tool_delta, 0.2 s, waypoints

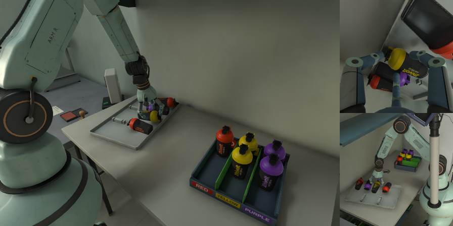R -107 457 783, 17 98 13, -89 10 44, 66, tips 0 -40 147, 36 20 147, -36 21 146. Base. Camera 516, -3 51 86, 100 5 0

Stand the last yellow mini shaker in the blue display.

R500500514500500500492t500505500i497498500m503498500 B500500500
